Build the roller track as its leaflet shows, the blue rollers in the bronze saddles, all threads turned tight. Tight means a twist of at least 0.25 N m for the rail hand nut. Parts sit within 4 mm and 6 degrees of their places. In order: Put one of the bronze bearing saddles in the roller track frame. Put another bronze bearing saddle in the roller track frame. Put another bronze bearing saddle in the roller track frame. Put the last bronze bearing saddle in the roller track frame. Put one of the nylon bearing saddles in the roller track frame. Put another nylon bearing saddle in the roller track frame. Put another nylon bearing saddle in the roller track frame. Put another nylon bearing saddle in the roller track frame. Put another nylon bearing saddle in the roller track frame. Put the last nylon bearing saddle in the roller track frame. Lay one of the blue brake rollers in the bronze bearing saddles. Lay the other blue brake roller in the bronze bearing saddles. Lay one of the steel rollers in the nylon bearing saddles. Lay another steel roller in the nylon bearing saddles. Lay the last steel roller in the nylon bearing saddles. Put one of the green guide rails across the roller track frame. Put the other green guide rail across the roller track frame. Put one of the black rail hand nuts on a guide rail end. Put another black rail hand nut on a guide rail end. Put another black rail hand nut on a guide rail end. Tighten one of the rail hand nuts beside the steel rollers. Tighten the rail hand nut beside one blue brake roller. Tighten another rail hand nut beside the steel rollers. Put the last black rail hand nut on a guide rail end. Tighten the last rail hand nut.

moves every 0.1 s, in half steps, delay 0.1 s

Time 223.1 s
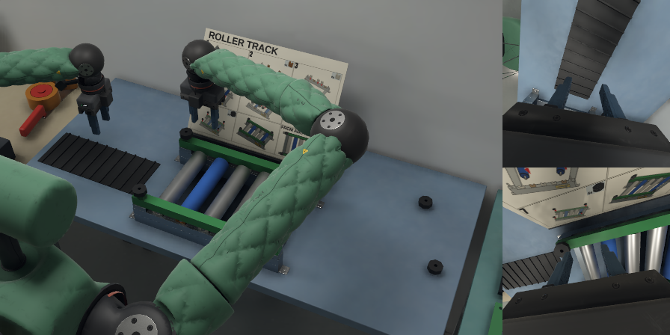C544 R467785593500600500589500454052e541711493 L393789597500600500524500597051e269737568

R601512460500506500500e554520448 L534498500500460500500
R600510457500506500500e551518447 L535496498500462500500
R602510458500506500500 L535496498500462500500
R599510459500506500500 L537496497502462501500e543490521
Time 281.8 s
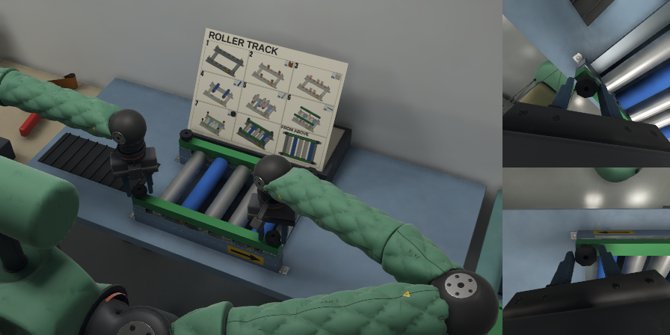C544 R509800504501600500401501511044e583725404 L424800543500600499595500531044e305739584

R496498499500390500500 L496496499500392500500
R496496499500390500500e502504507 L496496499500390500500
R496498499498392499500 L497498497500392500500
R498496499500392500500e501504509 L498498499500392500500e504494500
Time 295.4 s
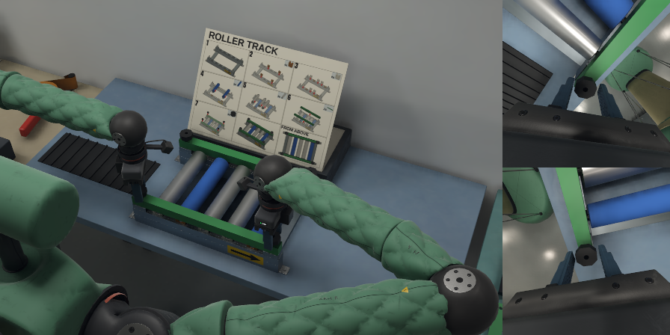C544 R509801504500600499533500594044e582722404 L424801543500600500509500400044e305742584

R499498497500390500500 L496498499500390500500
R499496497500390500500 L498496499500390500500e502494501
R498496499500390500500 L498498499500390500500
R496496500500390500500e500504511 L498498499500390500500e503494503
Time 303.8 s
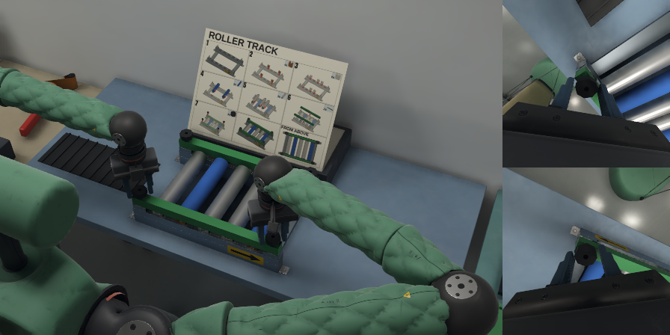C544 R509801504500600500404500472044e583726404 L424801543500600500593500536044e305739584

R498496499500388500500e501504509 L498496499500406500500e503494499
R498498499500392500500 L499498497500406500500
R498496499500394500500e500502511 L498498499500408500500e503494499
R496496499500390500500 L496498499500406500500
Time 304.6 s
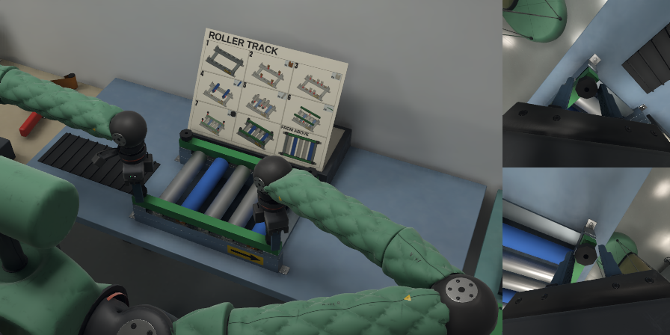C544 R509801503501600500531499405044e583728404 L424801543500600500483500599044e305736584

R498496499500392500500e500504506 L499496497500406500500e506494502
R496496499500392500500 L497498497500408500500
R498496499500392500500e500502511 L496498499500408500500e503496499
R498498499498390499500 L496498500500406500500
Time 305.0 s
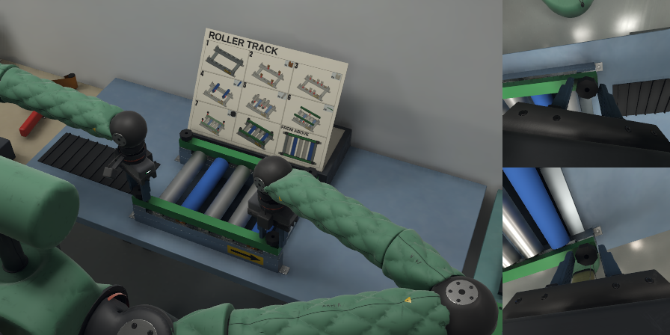C544 R509801504500600500590500456044e583729404 L424801543500600500424500565044e305734583

R498498499498392499500e500502511 L498498499500408500500e504492501
R496498499500398500500 L498498499500414500500
R496496499500436500500 L498496499500444500500
R497496497500476500500
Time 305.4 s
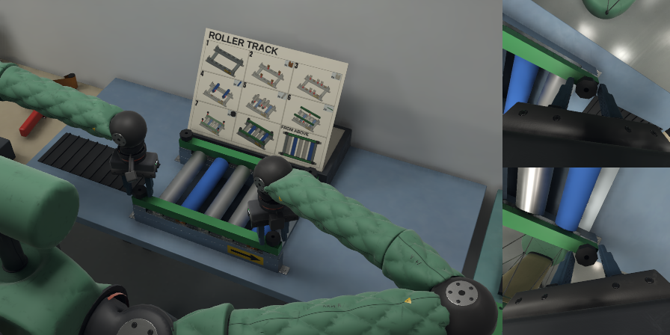C544 R509801504500600500596500528044e584730404 L424801543500600500400500508044e305732583

R498496499
R498496499500500500460 L498498499500500500460
R498498499500500500460 L498498499500500500460
R498498499501500498460 L498498499500500500460
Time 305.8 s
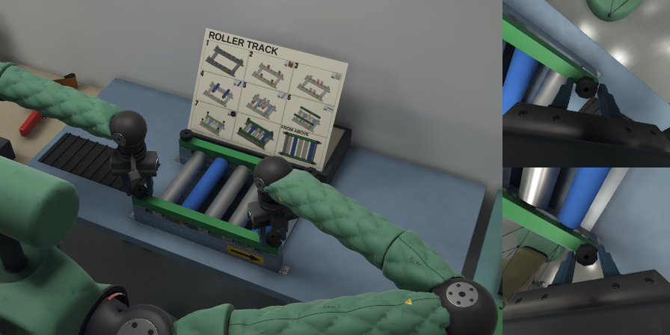C544 R509801504500600500595500532035e584730403 L424801543500600499400500504044e305732583

R496498499
L498498499500500500490
L498498499500500500490
L499498497500500500490
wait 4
R496498499500546500500e498490512 L499498497501538498500
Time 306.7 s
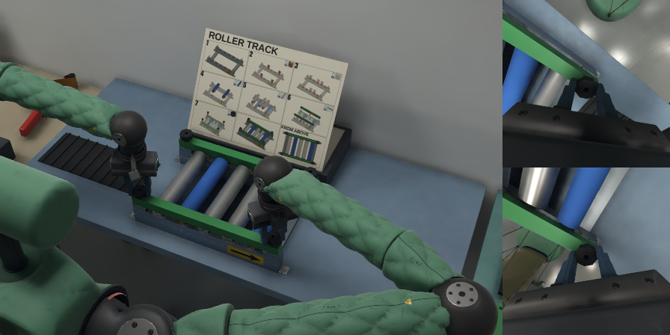C544 R509801504500600500595500532034e584730403 L424801543500600499400500504034e305732583

R496498499500590500500 L499498497501576498500
R496498499501608498500 L499498497501594498500e499512504
R496498499501606498500 L499498497501594498500
R496498499501610498500e500496511 L499498497499594497500
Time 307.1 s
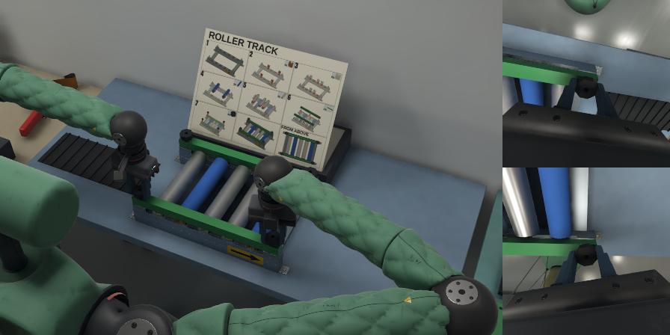C544 R509801504500600500596500473035e583729403 L424801543500600500415500553034e305733583

R496498499501612498500 L499498497499596497500
R496498499501610498500e498492510 L499498497499596497500e501512503
R496498499501608498500 L499498497499594497500
R496498499501608498500e497490514 L499498497499594497500
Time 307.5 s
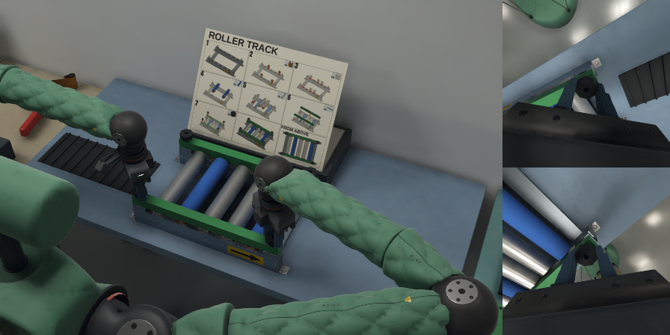C544 R509801504500600500547500412035e583728403 L424801543499600500468500595034e305735583

R496498499501610498500 L499498497499596497500
R496498499501610498500 L499498497499596497500e499512502
R496498499501610498500 L499498497499596497500
R496498499501606498500e499494513 L500498496498592499500
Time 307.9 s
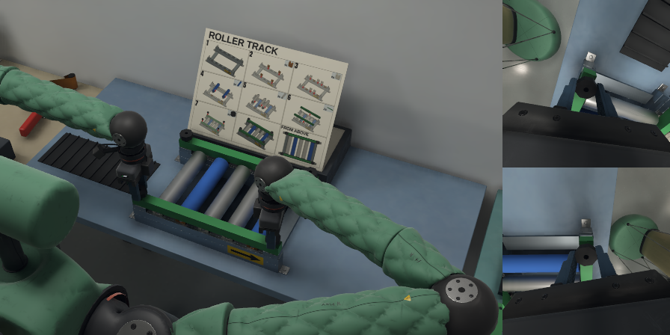C544 R509801504500600500470500405034e583727403 L424801544500600500535500594034e305736584

R496498499501610498500 L500498496498596499500
R496498499501608498500e497490514 L500498496498594499500e503514503
R496498499501610498500 L500498496498596499500
R496498499501608498500e499492515 L500498496498594499500e502512501
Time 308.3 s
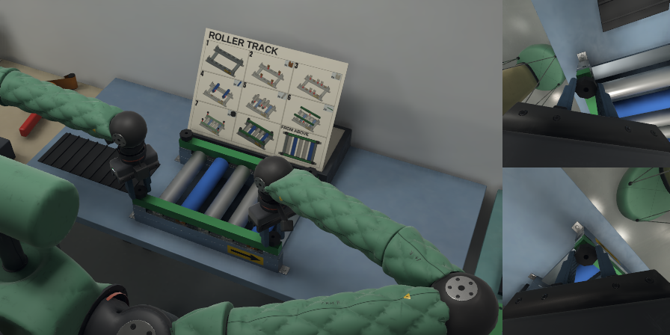C544 R509801504500600500411500455034e583726403 L424801544500600501586500550034e305738584

R496498499501608498500 L500498496498594499500
R496498499501608498500e499492515 L498498495498594499500
R496498499501608498500 L498498495498594499500
R496498499501608498500e497490514 L498498495498594499500e503510503
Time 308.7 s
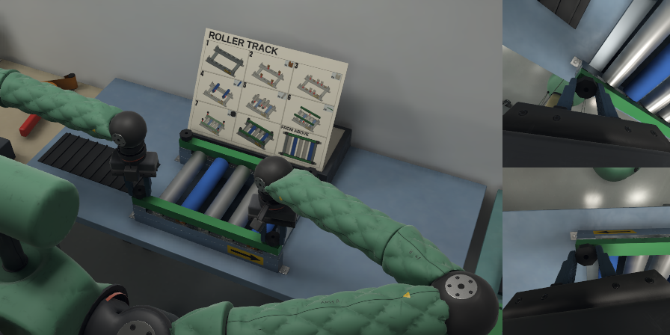C544 R509801504500600500405500532034e583725403 L424801544500600501599500485034e305740584

R496498499501610498500 L498498495498594499500
R496498499501608498500e499492513 L498498495498592499500
R496498499500606500500 L497498497498590499500
R498496499500478500500 L496498499500480500500
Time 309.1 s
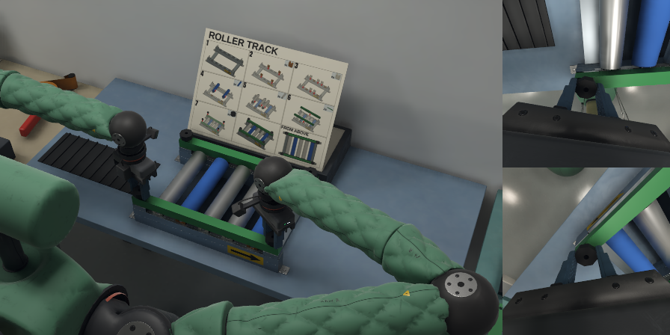C544 R509801504500600500455500589035e583724403 L424801544501600500568500426034e305741584

hold
hold
hold
hold
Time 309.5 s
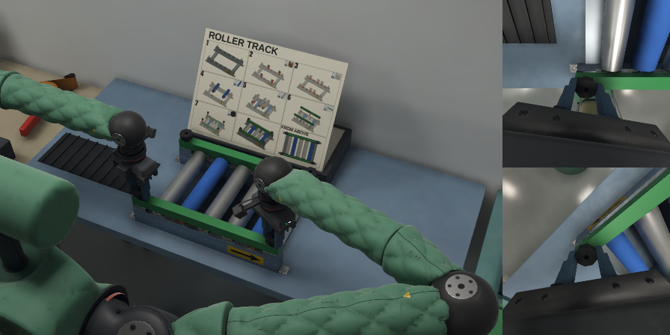C544 R509801504500600500440500580034e583725403 L424801544501600500579500439034e305742584

R498496499500496500510 L496498499500538500500e502502501
L496498499500576500500
L496498499502594501500e504506501
Re498494510 L496498499500592500500
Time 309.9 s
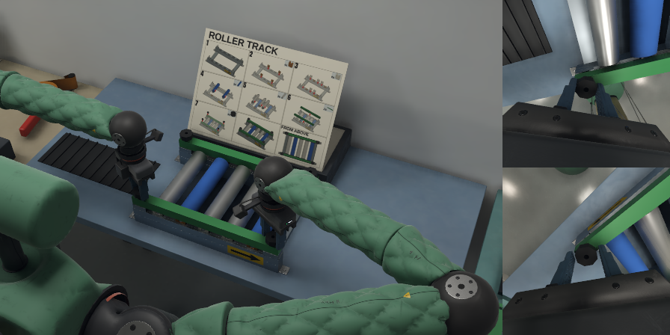C544 R509801504500600500439500580044e583725403 L424801544501600500555500416034e305742584

R496496499500500500500 L496498499500484500500
hold
hold
R498498499
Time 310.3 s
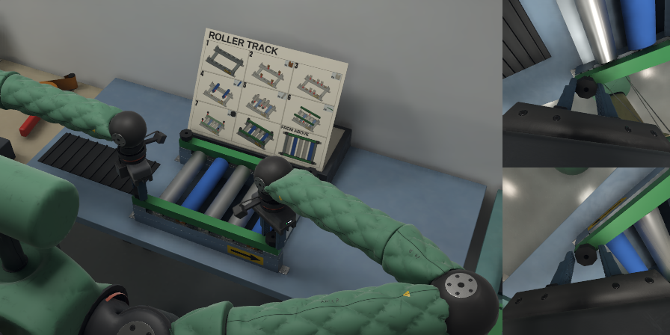C544 R509801504500600500439500579044e583724403 L424801543501600500551500414034e305742584

hold
L498498499500500500500
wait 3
L496498499500500500510
hold
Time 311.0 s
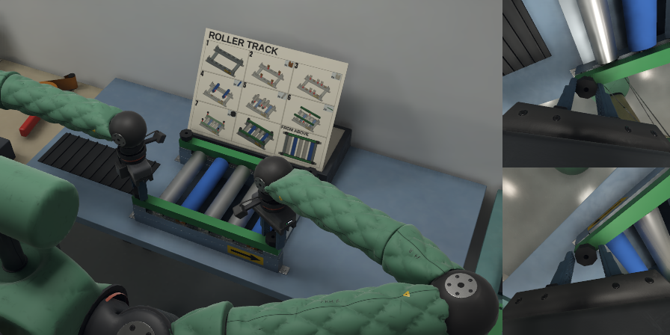C544 R509801504500600500439500579044e583724403 L424801543501600500552500415034e305742584

hold
hold
R496494499 L498496499
R499474497 L496474499500498500500
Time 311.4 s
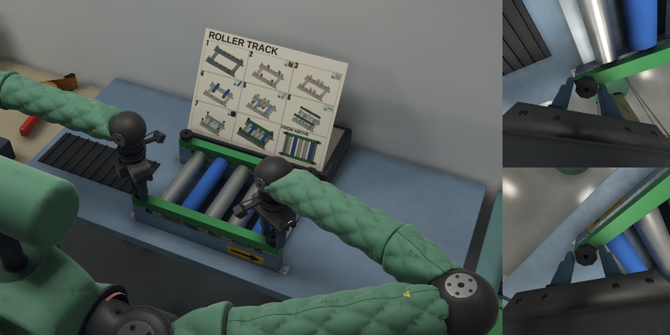C544 R509801504500600500439500579044e583724403 L424801543500600500552500415044e305742584

R500448496500500500540 L494448498500496500540
R504422484500500500540 L482422495500498500540
R510408469500500500540e495484462 L468410490500500500540e471458487
R519412451501500498540e497494441 L448414484500500500526e452460479
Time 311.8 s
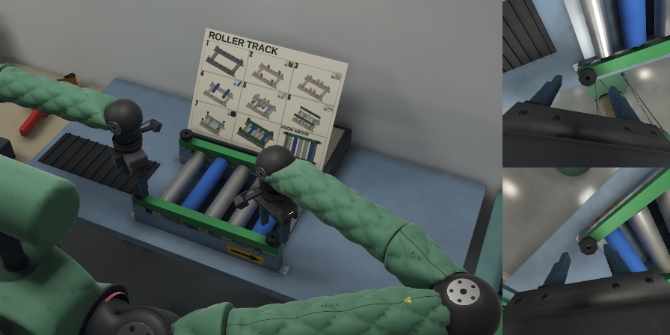C544 R510790502500600500439500579072e582723400 L422790543500600500553500415095e303738583

R524428443501500498527e497510435 L436428482e443474476
R525448447e499518442 L440448483e447486477
R517468462 L455468489
R510484478 L475486497
